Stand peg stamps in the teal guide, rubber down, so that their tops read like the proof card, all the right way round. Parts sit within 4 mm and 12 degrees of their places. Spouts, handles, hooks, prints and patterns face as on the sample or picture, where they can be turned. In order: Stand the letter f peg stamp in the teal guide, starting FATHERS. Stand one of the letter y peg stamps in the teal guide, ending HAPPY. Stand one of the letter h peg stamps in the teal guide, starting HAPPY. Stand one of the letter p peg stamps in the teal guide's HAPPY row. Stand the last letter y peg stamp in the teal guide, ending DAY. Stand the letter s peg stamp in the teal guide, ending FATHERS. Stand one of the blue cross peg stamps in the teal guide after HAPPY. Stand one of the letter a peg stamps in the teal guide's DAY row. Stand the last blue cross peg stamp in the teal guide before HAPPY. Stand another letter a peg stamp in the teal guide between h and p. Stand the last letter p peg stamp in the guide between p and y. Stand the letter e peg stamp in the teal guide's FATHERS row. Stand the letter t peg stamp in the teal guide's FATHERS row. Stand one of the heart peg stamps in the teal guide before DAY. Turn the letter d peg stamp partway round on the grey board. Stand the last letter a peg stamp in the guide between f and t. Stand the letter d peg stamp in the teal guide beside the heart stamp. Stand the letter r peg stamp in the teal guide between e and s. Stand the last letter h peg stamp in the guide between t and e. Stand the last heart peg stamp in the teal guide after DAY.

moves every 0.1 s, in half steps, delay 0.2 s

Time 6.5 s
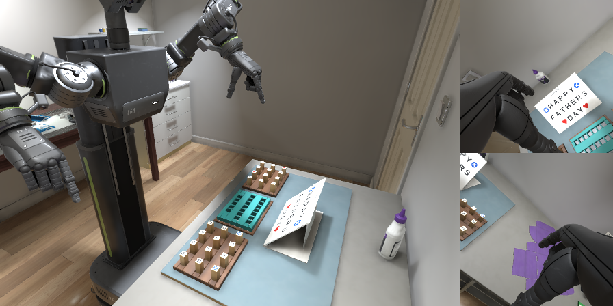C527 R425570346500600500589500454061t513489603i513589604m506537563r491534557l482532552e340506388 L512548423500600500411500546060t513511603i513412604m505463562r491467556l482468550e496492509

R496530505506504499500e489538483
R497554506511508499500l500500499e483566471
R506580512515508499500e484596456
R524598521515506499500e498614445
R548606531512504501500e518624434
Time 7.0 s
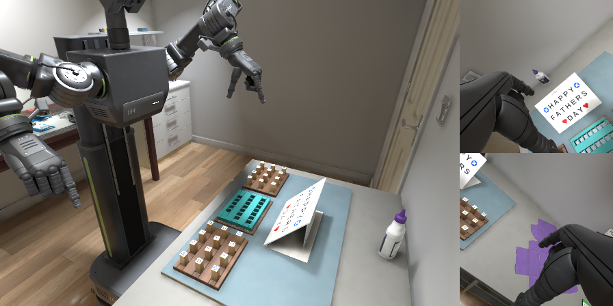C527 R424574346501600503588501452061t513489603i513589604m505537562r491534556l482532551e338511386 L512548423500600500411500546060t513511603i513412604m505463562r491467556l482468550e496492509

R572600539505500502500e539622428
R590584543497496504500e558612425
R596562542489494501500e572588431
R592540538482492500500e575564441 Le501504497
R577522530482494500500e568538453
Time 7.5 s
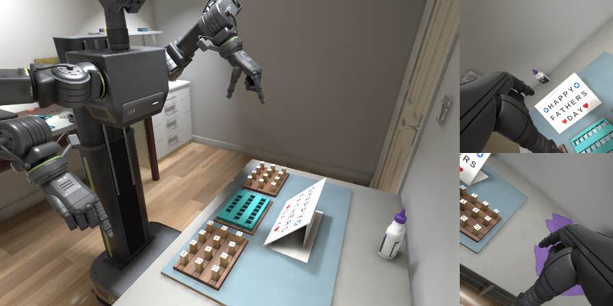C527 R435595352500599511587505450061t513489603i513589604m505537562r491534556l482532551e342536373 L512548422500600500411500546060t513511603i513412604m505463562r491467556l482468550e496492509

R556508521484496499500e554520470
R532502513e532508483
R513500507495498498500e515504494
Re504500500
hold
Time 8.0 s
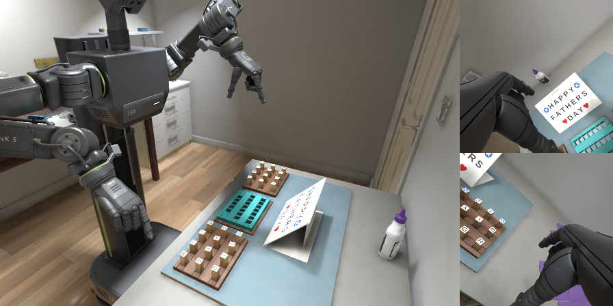C527 R450601357499600501588501453061t513489603i513589604m505537562r491534556l482532551e355544364 L512548423500600500411500546060t513511603i513412604m505463562r491467556l482468550e496493509

hold
hold
R505500504500506500500t500503501i500492502 L501508511500506500500t500497501i500503501
R512506510500512500500t500509501i500487501 L505524522500514500500t500491501i500509501
R527518522500528500500t500511501i500485501 L512556545500532500500t500489501i500512501
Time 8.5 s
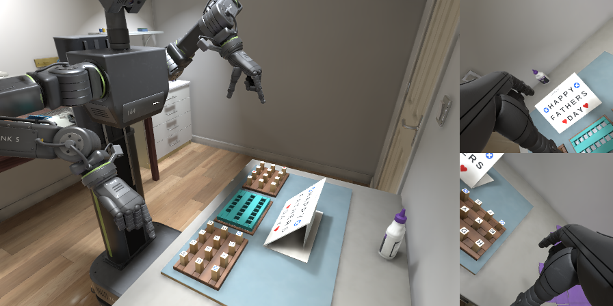C527 R450601357500600500589500454061t513490603i513588604m505537562r491534556l482532551e355544364 L512548423500600500411500546060t513511603i513413604m505463562r491467556l482468550e496492509

R544530533500544500500t500512500i500489500 L522588568500548500500t500488500i500510499e551546584
R560540541500556500500t500511500i500488500 L527612587500562500500t500489500e557566606
R566542545498562501500t500512500i500495500e639514459 L529624595498568501500t500488500i500506499e554580616
R563540544497562499500t500506500i500495500 L526622593498568501500t500494500i500506500
R560536546499558498500t500503500e647502480 L523612587500562500500t500496500i500506500
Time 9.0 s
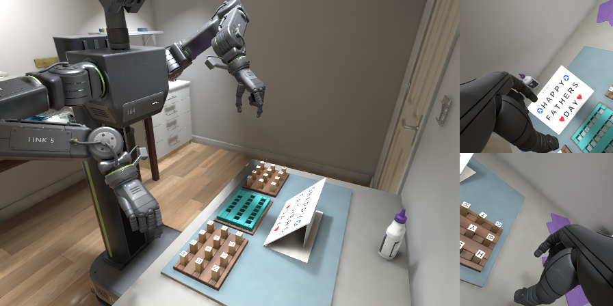C527 R458607362500600501573501432033t513506605i513567605m505537562r491534556l482532551e367546358 L516564434500600501429500570036t513494605i513427605m505463562r491467556l482468550e504499522

R557538545502556499500t500503500e667462492 L521610584500562500500t500497500i500505500e513554561
R561540543500560500500t500503500e693424512 L524616589500566500500t500497500e517602593
R562540537496564502500t500504499i500494499r500500499e706412537 L527624596500570500500t500499500i500502500e513622595
R566540536496568500500t500501500i500500499e698430560 L533632602500572500500t500489498i501512498m500500498r500499498l500499499e507626587
R568540539496568500500t500501500i500501500e682460577 L534634604500574500500t500498500i500502500m499500500r500499500
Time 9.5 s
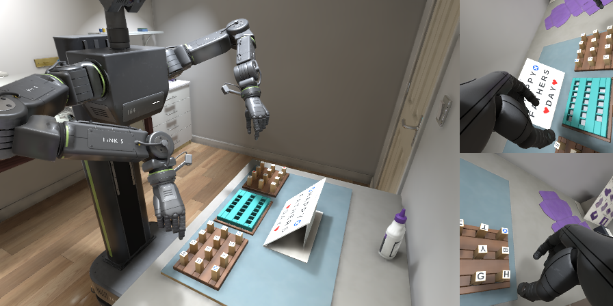C527 R471616372500600502539502408025t513513605i513564605m505537562r491534556l482532551e400543355 L521588452500600500469500595025t513487605i513436605m505463562r491467556l482468550e510515542

R567542542497568499500e658488582 L530632601499574498500t500501500i500497500m500500501l500499500
R565544543498568501500e637508586 L527630596499574498500m500500501r500500501l500500501
R563542544500564500500e621520590 L526626593497572499500
R555536541500556500500e592524578 L522608581497562499500
R539526532499540498500e565522561 L515578560497546499500
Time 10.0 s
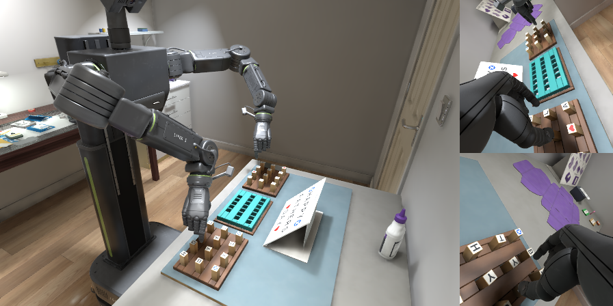C527 R486625379499600500490500401023t513515604i513564605m505537562r492534555l482532550e436534369 L528617473500600501521499598023t513485604i513436605m505463562r491466556l482467550e510540557

R522516520501524497500e538510539 L508546537499530498500
R509508509e519508519
Re510502511
L497500499
R497498499500500500500
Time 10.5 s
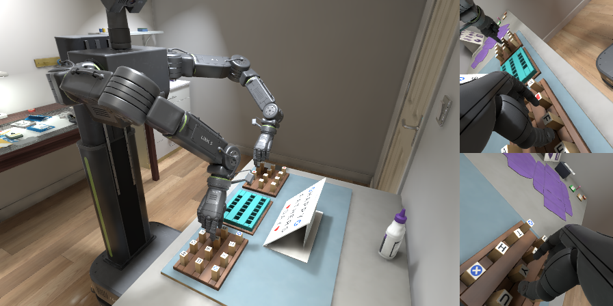C527 R493630385500600500467500406023t513515604i513564605m505537562r492534555l482532550e450537381 L531630483500600499546501589023t513485604i513436605m505463562r491466556l482467550e509551558

hold
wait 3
R495498498 L495496498
hold
hold
hold
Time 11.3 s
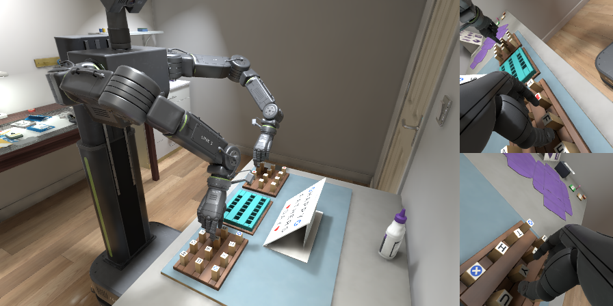C527 R492630385500600500467500406023t513515604i513564605m505537562r492534555l482532550e450537381 L531630483500600500547500588023t513485604i513436605m505463562r491466556l482467550e510551558

hold
R498510496500502500500t500505500i500495500 L499508498t500495500i500504500
R500522496t500510500i500489500e510512511 L501520497500498500500t500489500i500509500
R500530496500502500500t500512500i501488500e515514517 L501530497t500488500i500510500
R499532498t500506500i501494500e516514519 L499532498t500490500i500510500
R497524499t500505499i501495499m500500499l500501499 L499524498t500499500i500501500l500500499
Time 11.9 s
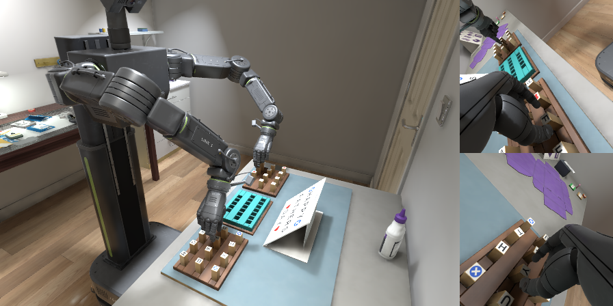C527 R492633384500600500466500406010t513523605i513554606m505537562r492534555l482532550e451538382 L531633482500600500546500589010t513476604i513443605m505463562r491466556l482467550e510553556

R497514499t500501500i500498500m499500500 Lt501494498i501506498m500500498r500500498l500500498
L497504499t501490497i502510497m500500497
R497502499t500504499i500495499 Lt501489496i501510497r500500498l501500498
Rt501509497i501491497m501500497r500500498l500500498 Lt501490497m500500497r500500498l501499498
Rt501511496i502490496l501500498 Lr500500498
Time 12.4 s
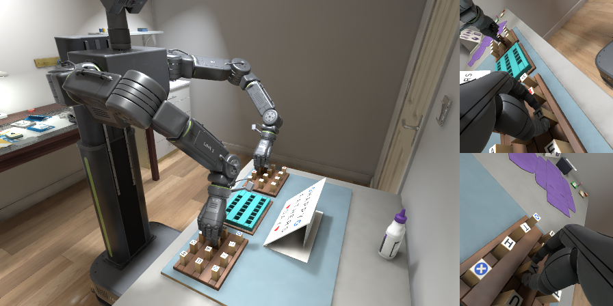C527 R493636384500600500466500406006t513526605i513551606m505537562r492534555l482533549e452540383 L531636482500600500546500589003t513472604i514449604m505463560r491466554l482467549e510554556

Rr500500498 Lm500500497r500500498l500500498
Rt500511497i501489497m500500497r500500498l501500498 Lr500500498l500500498
R498492501r500500498
R498482501t501511497i501489496m500500497r500500498l500500498 Lm500500498r500500498l500500498
R497464499
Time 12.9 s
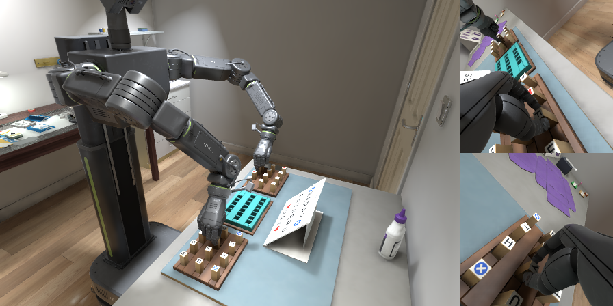C527 R492636384500600500466500406004t513527604i513550605m506537558r492534552l482533547e452540383 L531636482500600500546500589003t513472604i513449604m505463556r492466551l482466546e510554556

R497442499m500500498r500500498l500500498 Lm500500498r500499498l500499498
R501428502500494500500
R503426505500480500500m500500498r500501498l500501498e487444496 Lm500499498r500499498
R512440514500454500500
R522462525500420500500
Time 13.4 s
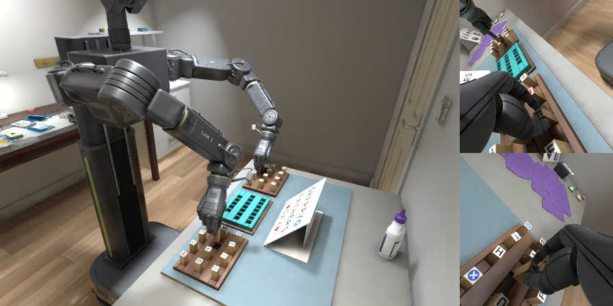C527 R493626384500600500468500405004t513527604i513550605m506537555r492533549l482533544e450534382 L531636482500600500546500589003t513472604i513449604m505463554r492465548l482465543e510554556

R530484536500390500500m500501499r500501499l500501499
R536496542500370500500e469502466
R538498548500360500500e443542433
R539500549502356499500e422576414
R539498545501356497500r500501499e415586418
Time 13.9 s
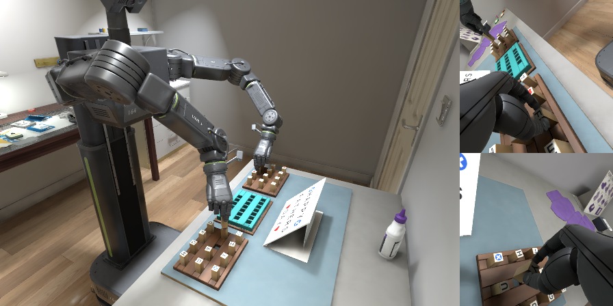C527 R499620390499600500534500406004t513527604i513550605m506538553r492535547l482535543e446526380 L531636482500600500546500589004t513472604i513449604m505462553r492465547l482465543e510554555

R539496541500356496500e432562443
R539496541500356496500e456532467
R539500545501354497500e494494497
R537500541503370496500e529456525
R532496531504398495500e545448540
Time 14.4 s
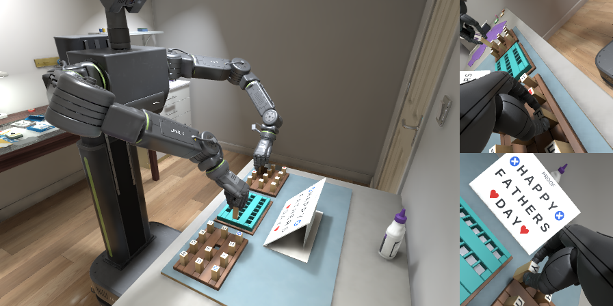C527 R507621400498600500598502482004t513527604i513550605m506538553r492536547l482535542e433538366 L531636482500600500546500589004t513472604i513449604m505462553r492465547l482465543e510554555

R529492521503424494500e532478526
R526492516501440493500e506540499
R522496516500442496500e489584483
R518502518501434497500e488610486
R521506523502416499500
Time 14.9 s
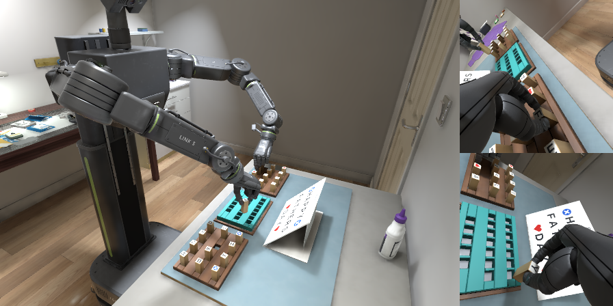C527 R514621407499600499586501551004t513527604i513550605m506538553r492536547l482535542e437537369 L531636482500600500546500589004t513472604i513449604m505462553r492465547l482465543e510554555

R521506527502412499500
R516504526504428498500
R509502518504454498500
R502502508
hold
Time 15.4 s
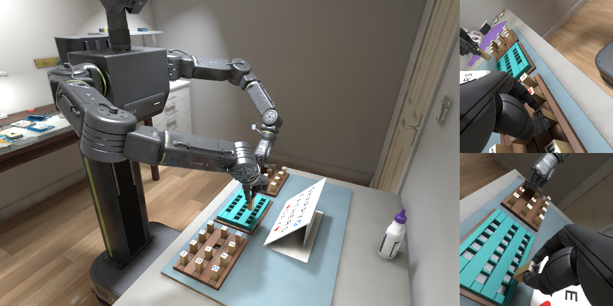C527 R518622411500600500550500587004t513527604i513550605m506538553r492536547l482535542e441555373 L531636482500600500546500589004t513472604i513449604m505462553r492465547l482465543e510555556

hold
hold
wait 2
R499506503
R502516504
R502532504
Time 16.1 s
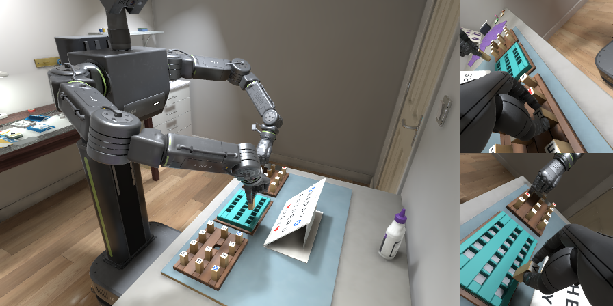C527 R518622412500600500547500588004t513527604i513550605m506538553r492536547l482535542e441556373 L531636482500600500546500589004t513472604i513449604m505462553r492465547l482465543e510555556

R501546502
R498550501e509526518 Lt500490497r500499500
R497546499
R497538499
R496532497
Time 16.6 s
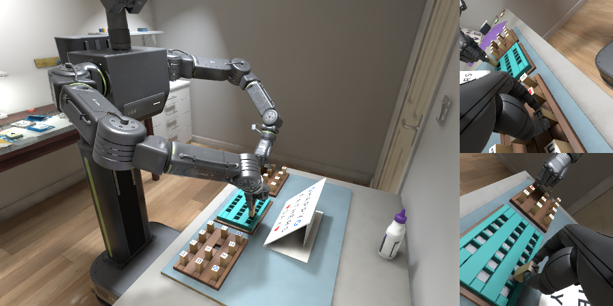C527 R519630412500600500547500588004t513527604i513550605m506538553r492536547l482535542e442560375 L531636482500600500546500589004t513472604i513449604m505462553r492464547l482465543e510554556

hold
R496508500
hold
hold
R497500499
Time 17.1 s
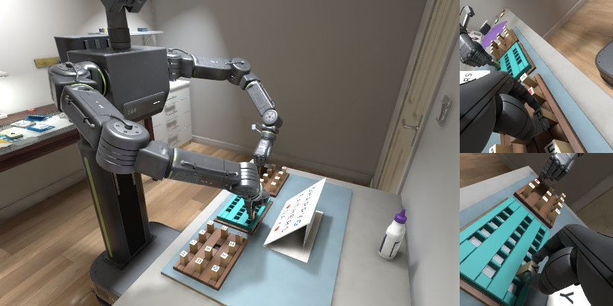C527 R519635412500600500547500588004t513527604i513550605m506538553r492536547l482535542e443563377 L531636482500600500546500589004t512471604i513448604m505462553r492464547l482465543e510554555

hold
Rt501506499i501495499 L498494501
Rt499500500i500499500 L498482501
R498498501t500499500i500501500 L497464499
Rt500499500i500501500 L499442498
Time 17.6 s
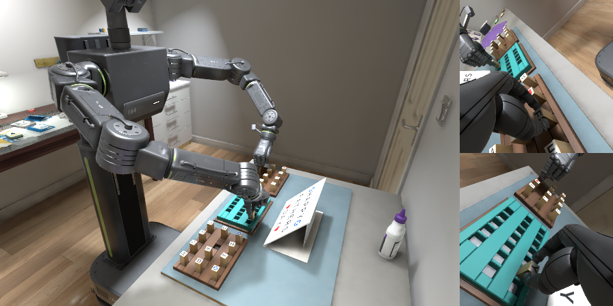C527 R519635412500600500547500588005t513527604i513550605m506538553r492536547l482535542e443563377 L531636482500600500546500589004t512471604i513448604m505462553r492464547l482465543e510554555

R498492501t501498500i500502500 L498430496500494500500
R497482499t501498500i500503500 L496426493500484500500
R496468497t500492500i499509500m500499503r500500502l500499503 L493440483500462500500
R495458496500504500500t500491500i500511500r500499503 L491464469502434499500e496462513
R493458490500512500500i500508500m500499506r500498506l501498505 L489484461502416499500
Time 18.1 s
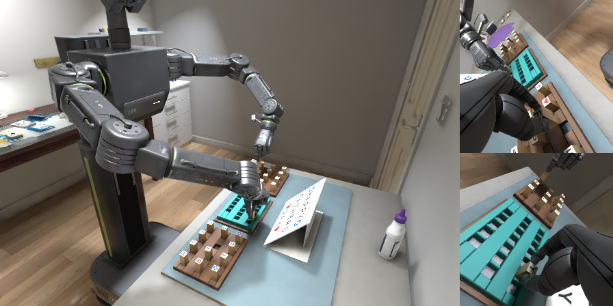C527 R519633412500600500547500588012t513522604i513555605m506538554r492536547l482535543e443562376 L531623481500600500538500593004t512471604i513448604m505462553r492464547l482465543e509548560

R490470485500520500500i500504500m500499506r500500504l500500503 L487492457500412500500
R487484480500524500500r500500502l500500503 L485494458498416501500e508476485
R487492475500530500500m499500503r500500502e479480477 L484496456496418502500e506512490
R482496466500540500500e472472472 L484498452498408501500e503552489
R478496457500552500500l500500501e469456471 L488496447496392497500
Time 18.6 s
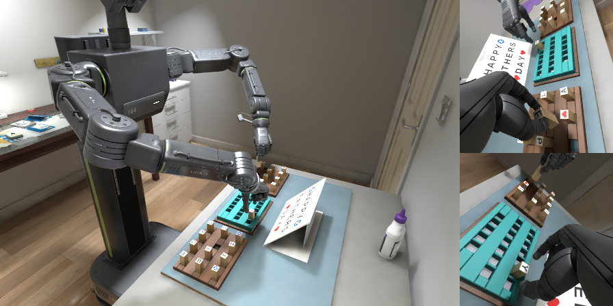C527 R518628409500600500557500582022t513515604i513563605m506536561r492535552l482534548e440557373 L529621474500600502485498599004t512471604i513448604m505462553r492464547l482465543e509541559

R471498449500562500500r500499502l501499501e466446470 L492494441495374496500
R470498443500568500500e468442474 L491494435495364494500
R470498443502570499500e470450477 L490494433495364496500e538534361
R471498445502568499500e467470479 L484498434498368496500e539472315
R471498448502568499500e458496477 L483498437501370497500e524400273
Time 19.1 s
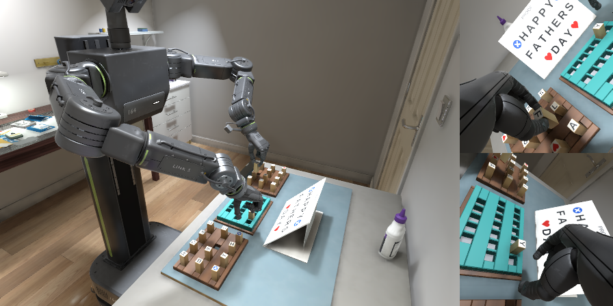C527 R513627399500600499585501553023t513515604i513564605m505536562r492533555l482533550e433548366 L526621463498600501418498557004t512471604i513448604m505462553r492464547l482465543e512552551

R470498446500570500500e453514475 L487496439504366495500e492364247
R470498443499574498500e452526478 L493492443506362495500e456374255
R472500442499574498500 L493490443505360493500e429412280
R474504446499570498500 L491494444503368494500e418454317
R478512453499562498500 L488498447501382497500e419486348
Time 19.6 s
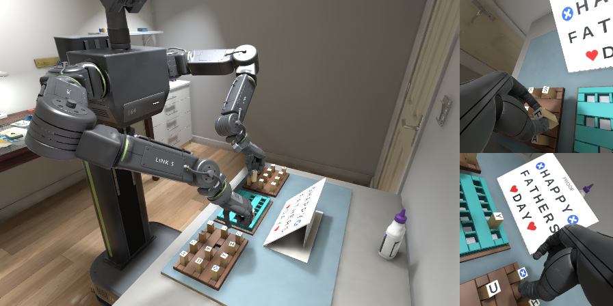C527 R506627386499600500600501500023t513515604i513564605m505536562r492533555l482533550e422548360 L523622448498600500410499456004t512471604i513448604m505462553r492464547l482465543e512533498

R482514465499548498500 L490502458499410498500e432500391
R488512477499532498500 L491502471499440498500e453510432
R494506489500518500500 L494500485500468500500e473510460
hold
hold
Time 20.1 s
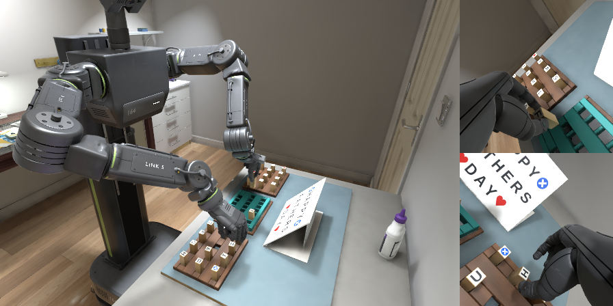C527 R503630379500600501595500468023t513515604i513564605m505536562r492533555l482533550e418552359 L522622440500600500452500412004t512471604i513448604m505462553r492464547l482465543e500532477

Lt502491497
hold
hold
hold
hold
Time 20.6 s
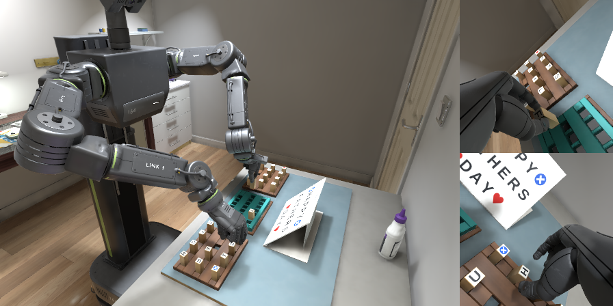C527 R503630378500600501594500467023t513515604i513564605m505536562r492533555l482533550e418552359 L522622439500600501454500411004t513471604i513448604m505462553r492464547l482465543e499532476

R500498504 L500498504
R501498506 L501500506
hold
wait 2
L499498503
hold
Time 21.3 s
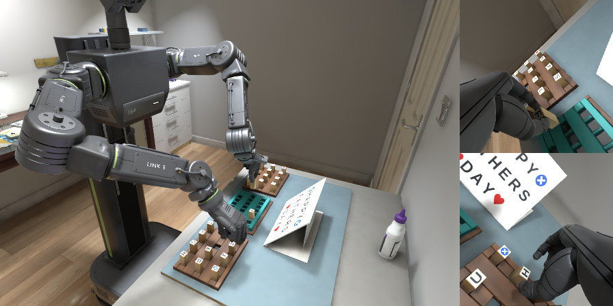C527 R503630379500600501594500467023t513515604i513564605m505536562r492533555l482533550e419552360 L522622440500600500454500411004t513471604i513448604m505462553r492464547l482465543e499532476

Rt500503500i500497500
R498508501t500508500i500492500 L501506502
R498518501t500512500i500488500 L501516502
R498528501t500511500i501489500 L501532502e504536498
R499530503t500504499i500495499 L499544503e505546502
R499524503t499500500i500498500 L499548503e505552502
Rt500501499i500497499 L499544503
Rt501507498i501493498m500500499r500501499l500500499 L499536503
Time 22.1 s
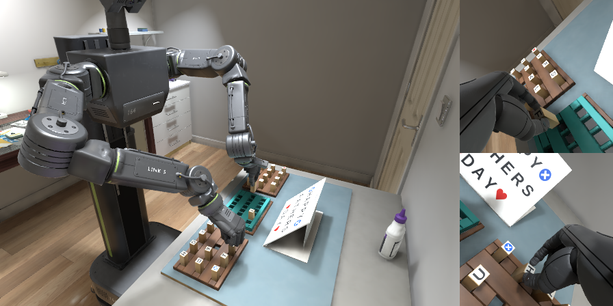C527 R503634379500600501594500467005t513527604i513552605m505536562r492533555l482533550e419554360 L522627440500600501454500411004t513471604i513448604m505462553r492464547l482465543e500536476

Rt501511497i502489496m501500497r500500497l500500498 L496530502
Rt501512497i502488496 L496518502
Rt501511497m500500497r500500498l501500498
Rm500500497r500500498l501500498
Rr500500498
